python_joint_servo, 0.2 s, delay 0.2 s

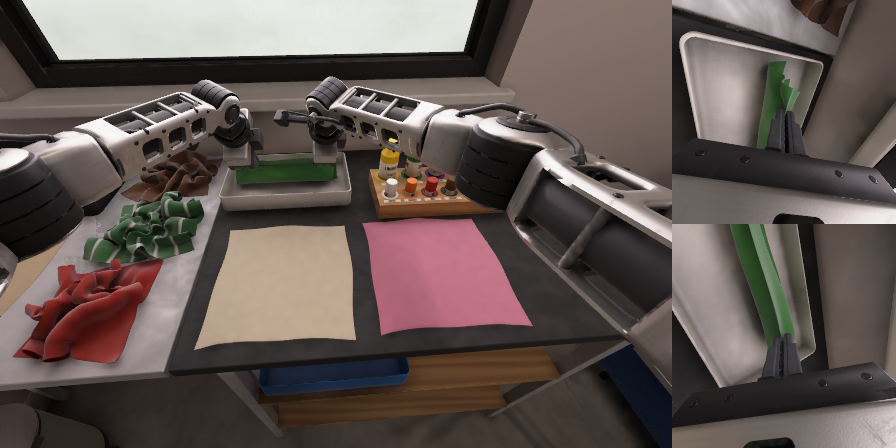R joints 82 4 -86 42 -118 59 -43, 700 -55 80, 55 5 -83, 83 -6 55, 2. L joints 82 10 -85 42 67 -57 -58, 711 105 80, 54 -8 -84, 83 -6 55, 2. Torso joints 440. Base. Head -8 45. Camera 121 -11 436, 70 -10 -71, -14 -99 0
right.servo_j([1.434, 0.074, -1.501, 0.733, -2.065, 1.029, -0.756])
right.gripper.move(0.002)
left.servo_j([1.434, 0.178, -1.488, 0.737, 1.165, -0.987, -1.008])
left.gripper.move(0.002)
torso.move(0.440)
base.move(0.000, 0.000, 0.000)
head.move(-0.139, 0.786)

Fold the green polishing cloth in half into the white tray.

right.servo_j([1.404, 0.078, -1.487, 0.742, -2.004, 1.098, -0.782])
right.gripper.move(0.003)
left.servo_j([1.418, 0.184, -1.513, 0.745, 1.240, -1.059, -1.026])
left.gripper.move(0.003)
torso.move(0.443)
